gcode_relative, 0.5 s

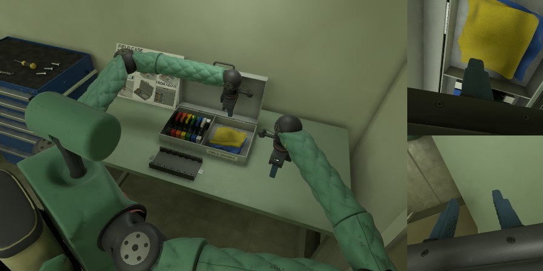R 636 -294 1032, 0 0 -100, 96 29 0, 50. L 800 63 1002, 15 3 -99, -89 -42 -15, 0. Base. Camera -61 -563 1835, 54 50 -68, 70 -71 3

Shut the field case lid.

T2 G91 G1 X-27.9 Y21.7 Z33.4 A-0.2 B3.2 C0.0 S0.2
